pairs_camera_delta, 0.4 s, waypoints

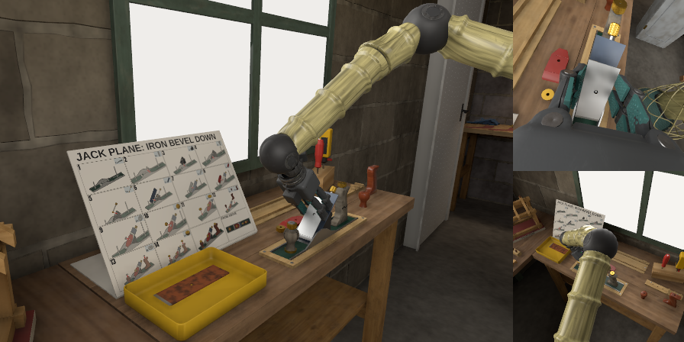R 151 92 971, 44 56 70, 76 17 -62, 49. Base. Camera 426, 3 -97 -26

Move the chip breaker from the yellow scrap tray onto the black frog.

position x=+3 y=+3 z=+4 grip=-10 | base forward=+0 left=+0 turn_left=+0.0
